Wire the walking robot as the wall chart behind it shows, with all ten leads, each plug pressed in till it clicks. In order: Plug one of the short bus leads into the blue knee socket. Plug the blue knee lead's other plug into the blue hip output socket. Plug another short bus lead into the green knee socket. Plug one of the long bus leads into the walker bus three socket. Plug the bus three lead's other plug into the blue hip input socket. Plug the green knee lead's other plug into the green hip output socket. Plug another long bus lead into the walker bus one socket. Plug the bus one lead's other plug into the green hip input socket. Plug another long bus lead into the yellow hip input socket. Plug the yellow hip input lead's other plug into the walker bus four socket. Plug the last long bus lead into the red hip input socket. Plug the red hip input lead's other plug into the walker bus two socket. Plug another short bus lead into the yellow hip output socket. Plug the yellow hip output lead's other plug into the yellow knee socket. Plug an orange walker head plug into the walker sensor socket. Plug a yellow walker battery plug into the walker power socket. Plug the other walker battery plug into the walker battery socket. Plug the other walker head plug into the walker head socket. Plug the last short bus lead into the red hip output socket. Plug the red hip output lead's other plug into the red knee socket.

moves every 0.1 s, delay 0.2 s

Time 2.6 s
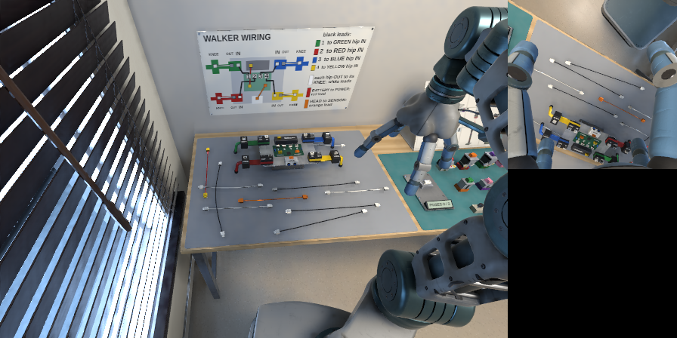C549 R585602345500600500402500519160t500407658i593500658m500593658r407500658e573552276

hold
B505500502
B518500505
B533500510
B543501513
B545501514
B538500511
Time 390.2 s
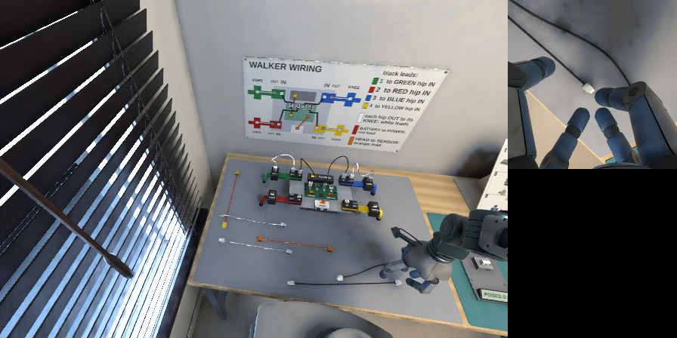C549 R614692308500600499600500500069t500430658i518500658m500518657r482500657e597568269

hold
hold
hold
hold
R495504496500499501500
R491508494500498501500
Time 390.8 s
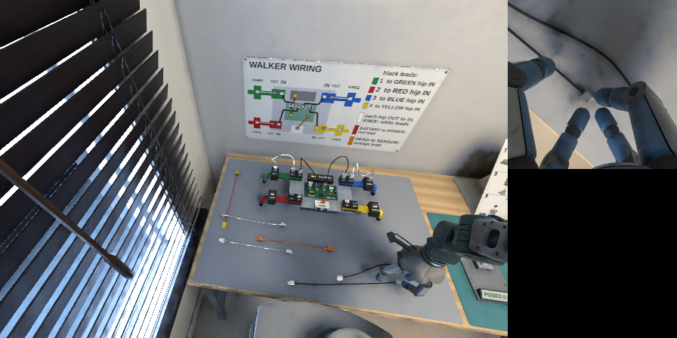C549 R614696308500600500600500500069t500430658i518500658m500518657r482500657e598570271

R493509495
R497508498
R500507500
R502505501
R502504500
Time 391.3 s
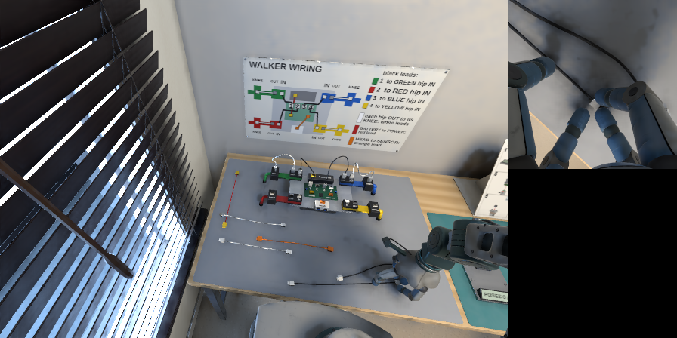C549 R611700306499600500600501502069t500430658i518500658m500518657r482500657e598572272

R502504500
R501505500m500501501
R500505500m500503502
Rm500504503
Rm500505503
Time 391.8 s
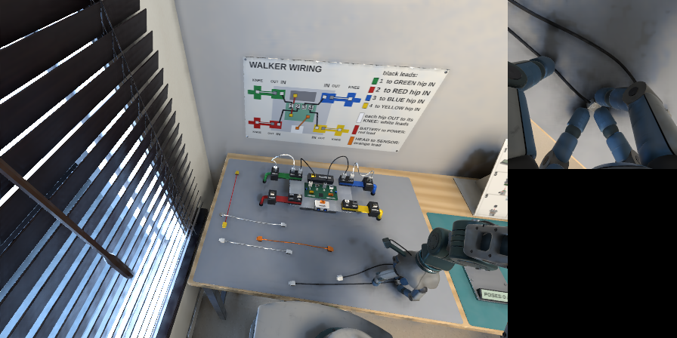C549 R612701306499600500600501502068t500429657i518500658m500516656r482500657e599573273

Rm500506503
Rm500507504
Ri494500500m500508504r506500500
Rm500508504
Ri494500500m500509504r506500500
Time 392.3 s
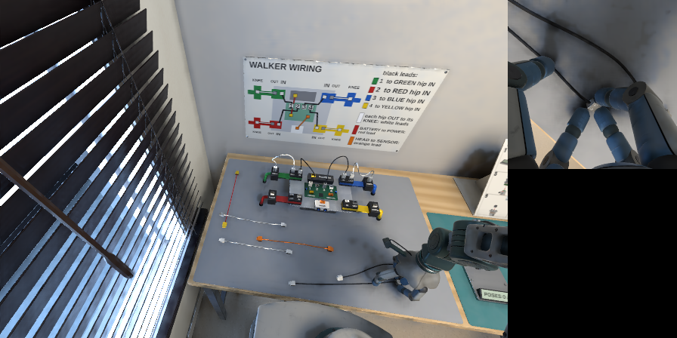C549 R612701306499600500600501502069t500429657i516500658m500517657r484500657e599573273

Ri494500500m500510504r506500500
Ri494500500
Rm500506502r506500500
Ri492500498m500502500r507500499
Ri489500495m500497497r509500497
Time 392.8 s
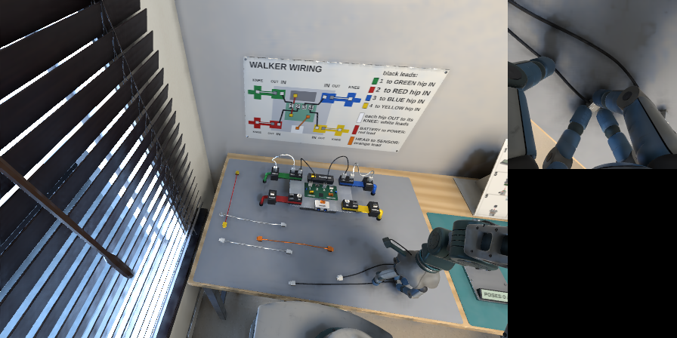C549 R612701306500600500600500502074t500429658i514500660m500522660r485500660e599573273

Ri486500493m500494497r512500495
Rr514500493
hold
Rm500499500
hold
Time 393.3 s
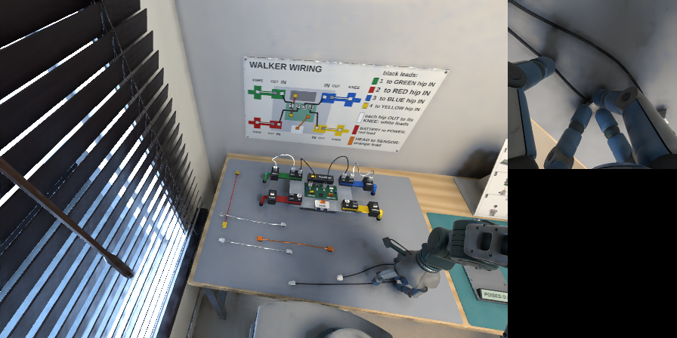C549 R612700306500600500600500502070t500429658i514500660m500518657r486500660e599573273

R499505499
R499500499
R499494499
R498487500500499500500
R496481500500497500500
R492472501500493500500
R488462501500489500500
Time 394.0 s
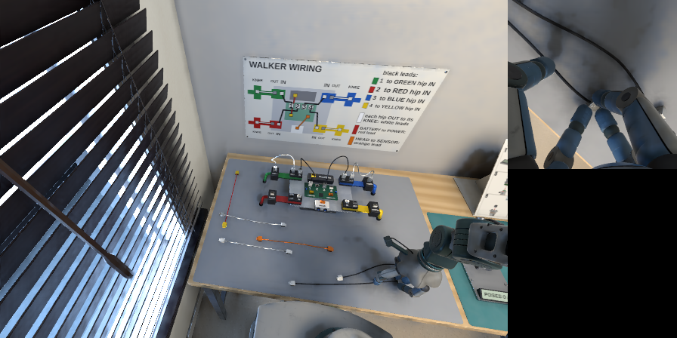C549 R611696306500600500600500504069t500430658i514500660m500518657r486500660e597569270

R485451500500486500500e481477468
R483444500499484500500e480478464
R481440500499483500500e481480463
R480440502499483501500
R476442504499482501500
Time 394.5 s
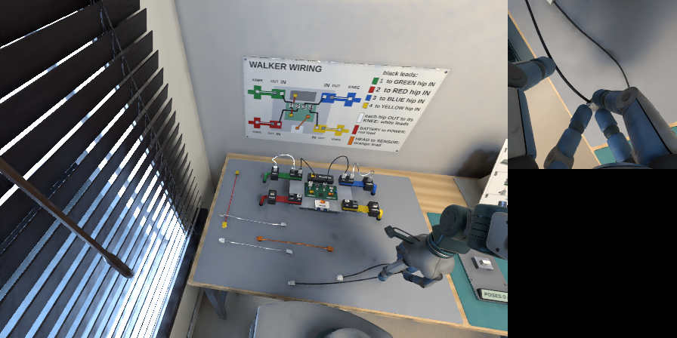C549 R602666306500600500594500533069t500430658i514500660m500518657r486500660e587557253

R472445508499482500500
R466450513499482500500
R460455517499482501500
R455460520499482501500
R452464523500482500500
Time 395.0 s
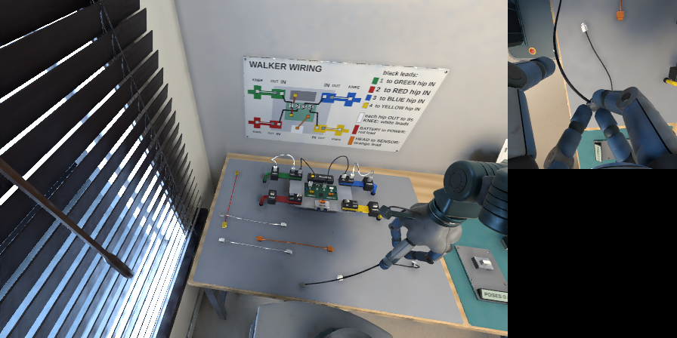C549 R585639312500600500579500562069t500430658i514500660m500518657r486500660e583553243

R451467524500482500500
R452470525499482500500
R456476525499481501500
R461484524500480501500e491504531
R466491523500478500500
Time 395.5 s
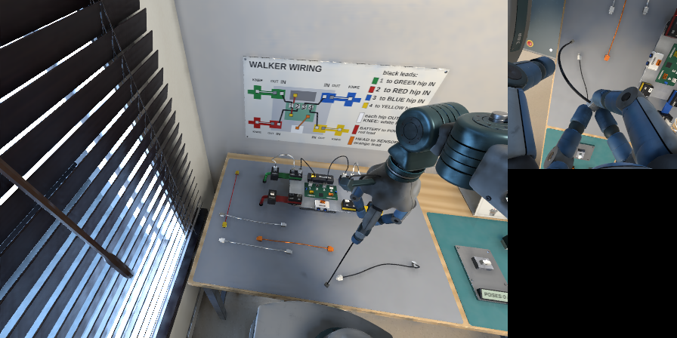C549 R560623325500600500553500584069t500430658i514500660m500518657r486500660e583553254

R470497522500477500500
R474507525500479501500
R478517526500481501500
R485529525501487500500
R491539523501493500500
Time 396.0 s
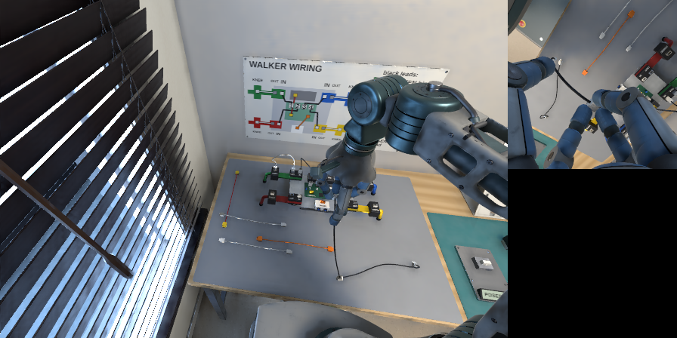C549 R547625336500600499521501598069t500430658i514500660m500518657r486500660e577556271

R496545521
R499546520
R500546520
R502546520e492517523
R507543521e494520523
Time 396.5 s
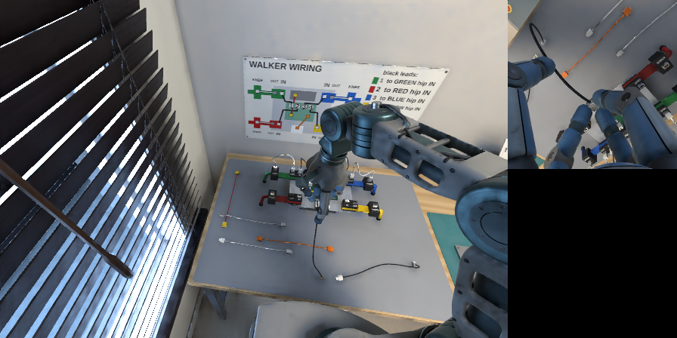C549 R545648348500600499514501599069t500430658i514500660m500518657r486500660e573561285

R514539522
R523532523
R529526524
R529521523
R525519523
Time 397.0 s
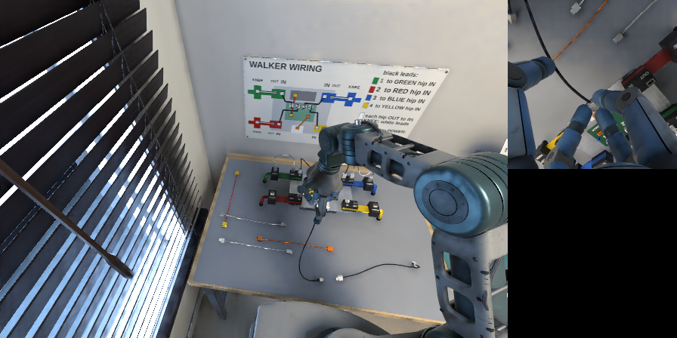C549 R553667360500600499515501599069t500430658i514500660m500518657r486500660e573571298

R518517522
R510514519
R504508511
hold
hold
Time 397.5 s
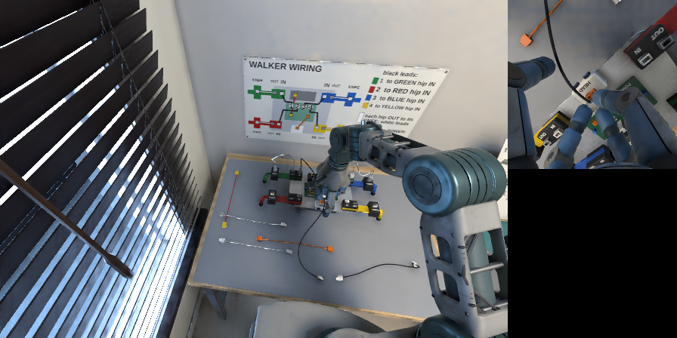C549 R561675370499600499515501599069t500430658i514500660m500518657r486500660e575577307

hold
hold
hold
R499505500
R499510500500501499500
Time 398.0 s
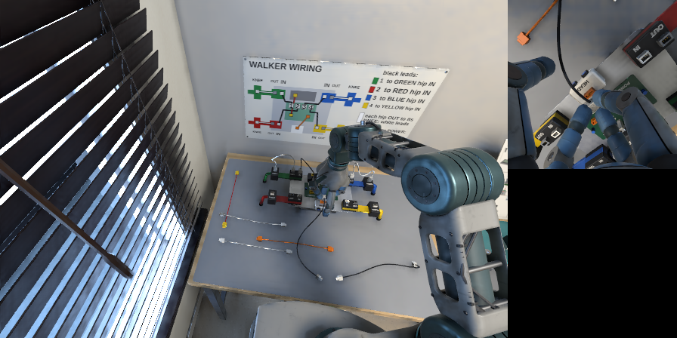C549 R562675370500600500515500599069t500430658i514500660m500518657r486500660e575577307

R499510501
R500508501
R500507501
R500507500
R500508499
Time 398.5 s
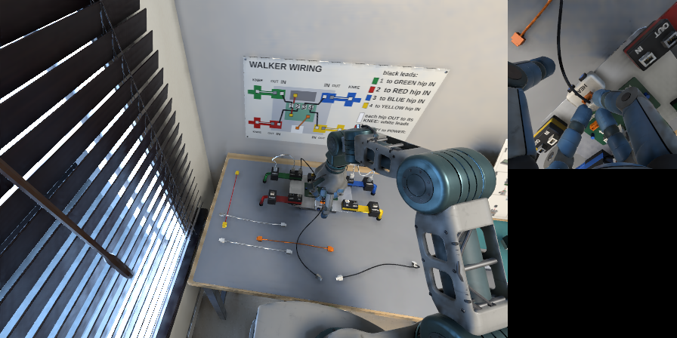C549 R561679371500600500516500599069t500430658i513500660m500518657r487500660e574578309

R500508499
R500507498i494500496r507500496
Ri493500496r508500495
R500501498i491500495r510500495
R500495498i487500493r514500493
